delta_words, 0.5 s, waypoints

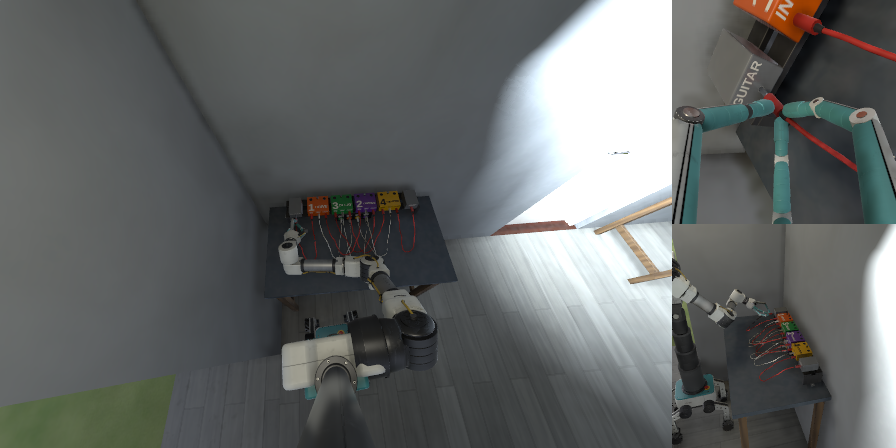R -222 1088 577, -6 61 79, 5 79 -61, 9, tips 0 -18 200, 8 1 197, -7 1 197. Base. Camera 1188, 0 88 47, 100 0 0

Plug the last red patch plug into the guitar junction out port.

R up 2 away 17 tipaway 10 tipleft 1t500501500i485499495m515499495
